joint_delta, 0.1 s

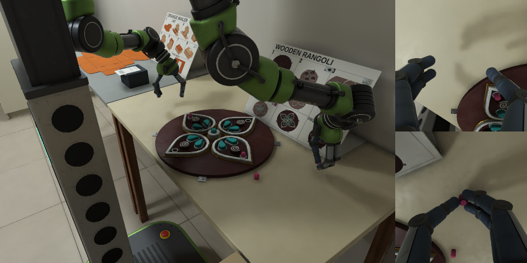R joints 26 12 59 40 -82 70, 487 -338 40, 0 0 -100, -27 -96 0, 5, tips 0 -11 145, 12 10 147, -12 11 147. L joints 32 -19 97 41 -73 93, 339 301 75, 0 0 -100, 71 -71 0, 80, tips 0 49 145, 12 -48 147, -12 -48 147. Torso joints 808. Base. Camera -180 -726 598, 45 72 -53, 83 -56 -5

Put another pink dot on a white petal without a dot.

R456454625502466585495t500505498i500496499m500495499 L500500500500500500500t500500501i500500500m500500500 B500500500
